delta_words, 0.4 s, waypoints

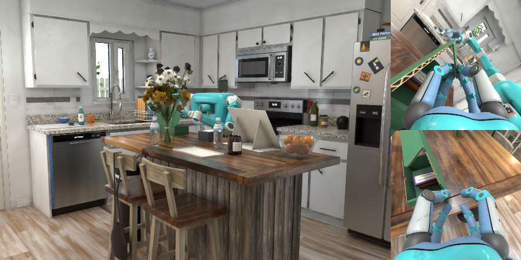R -390 227 3179, 26 55 -79, -80 59 15, 30, tips 0 -22 123, 22 0 123, 0 22 123, -22 0 123. L -138 215 2985, -73 -8 68, -2 -99 -14, 2, tips 0 8 123, 8 0 124, 0 -7 123, -10 0 123. Base. Camera 1340, 0 12 99, 100 0 0

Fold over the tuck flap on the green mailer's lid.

R right 0t500500500i500500500m500500500r500500500 L right 2 up 20 near 2 tipaway 16 tipright 18 open 20t500512499i513500499m500486499r487500499 B500500500
